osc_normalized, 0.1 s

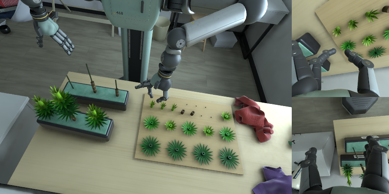R 371 -319 252, 0 0 -100, 0 100 0, 126, tips 0 -75 145, 23 74 147, 0 74 147, -23 74 147. L 495 195 142, 17 -12 -98, 49 87 -2, 22, tips 0 20 145, 23 -102 130, 0 -19 146, -23 -102 129. Base. Camera 936 160 805, -55 -1 -84, -14 99 8

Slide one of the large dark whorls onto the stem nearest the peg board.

[0.000, 0.000, 0.000, 0.000, 0.000, 0.000, -1.00, 0.000, 0.000, 0.000, 0.000, 0.000, 0.000, 0.000, 0.000, 0.000, 0.000, 0.000, 0.000, 0.065, 0.152, -0.013, -0.019, -0.023, 0.009, 0.66, 0.000, 0.000, 0.000, 0.000, 0.000, 0.000, 0.000, 0.000, 0.000, 0.000, 0.000, 0.000, 0.000, 0.000, 0.000]
